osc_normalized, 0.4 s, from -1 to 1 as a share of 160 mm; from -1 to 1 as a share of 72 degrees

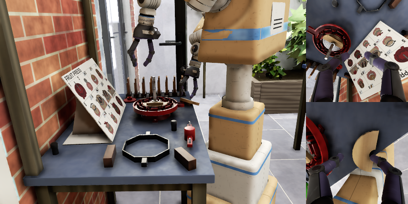R 300 -92 53, 11 37 -92, -25 -89 -39, 60, tips 0 -39 146, 0 38 146. L 309 246 276, 21 6 -98, 23 97 11, 33, tips 0 25 146, 0 -25 147. Base. Camera -322 982 441, 59 -74 -32, -80 -60 -5

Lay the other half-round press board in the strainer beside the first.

[-0.007, 0.004, -0.122, 0.000, 0.000, 0.000, 0.03, 0.000, 0.000, 0.000, 0.000, 0.000, 0.000, 0.000, 0.000, 0.000, 0.000, 0.000, 0.000, 0.47, 0.000, 0.000, 0.000, 0.000, 0.000, 0.000, 0.000, 0.000, 0.000]
